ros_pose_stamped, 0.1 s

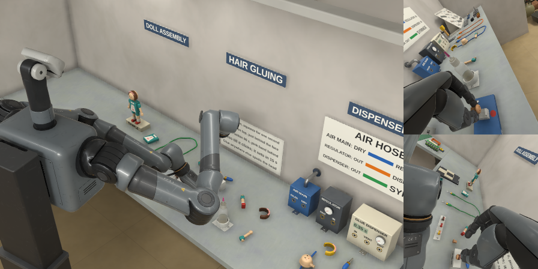R 528 -299 234, -1 0 -100, 58 82 0, 11, tips 17 27 124, 25 65 125, 6 44 75, -13 40 66. L 419 -294 54, -2 0 -100, -14 99 0, 0, tips 16 -35 123, 24 -55 125, 6 -45 65, -13 -42 58. Camera -739 -1003 1334, 71 41 -58, 50 -87 -1
right_pose: {position: {x: 0.5279, y: -0.2985, z: 0.2341}, orientation: {x: -0.304, y: -0.953, z: 0.001, w: 0.004}}
right_gripper: {position: 0.0107}
right_thumb: {thumb_x: 0.0168, thumb_y: 0.0274, thumb_z: 0.1238}
right_index: {index_x: 0.0252, index_y: 0.0654, index_z: 0.1251}
right_middle: {middle_x: 0.0056, middle_y: 0.0439, middle_z: 0.0748}
right_ring: {ring_x: -0.0131, ring_y: 0.0400, ring_z: 0.0665}
left_pose: {position: {x: 0.4194, y: -0.2944, z: 0.0540}, orientation: {x: 0.071, y: -0.997, z: -0.002, w: 0.008}}
left_gripper: {position: 0.0000}
left_thumb: {thumb_x: 0.0160, thumb_y: -0.0352, thumb_z: 0.1235}
left_index: {index_x: 0.0242, index_y: -0.0551, index_z: 0.1249}
left_middle: {middle_x: 0.0056, middle_y: -0.0450, middle_z: 0.0649}
left_ring: {ring_x: -0.0134, ring_y: -0.0416, ring_z: 0.0583}

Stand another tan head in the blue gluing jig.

right_pose: {position: {x: 0.5277, y: -0.2987, z: 0.2341}, orientation: {x: -0.304, y: -0.953, z: 0.001, w: 0.004}}
right_thumb: {thumb_x: 0.0168, thumb_y: 0.0277, thumb_z: 0.1238}
right_index: {index_x: 0.0253, index_y: 0.0654, index_z: 0.1251}
right_middle: {middle_x: 0.0056, middle_y: 0.0439, middle_z: 0.0750}
right_ring: {ring_x: -0.0133, ring_y: 0.0400, ring_z: 0.0666}
left_pose: {position: {x: 0.4197, y: -0.2937, z: 0.0518}, orientation: {x: 0.066, y: -0.998, z: 0.003, w: 0.004}}
left_gripper: {position: 0.0001}
left_thumb: {thumb_x: 0.0173, thumb_y: -0.0412, thumb_z: 0.1213}
left_index: {index_x: 0.0232, index_y: -0.0488, index_z: 0.1227}
left_middle: {middle_x: 0.0056, middle_y: -0.0450, middle_z: 0.0648}
left_ring: {ring_x: -0.0132, ring_y: -0.0408, ring_z: 0.0589}
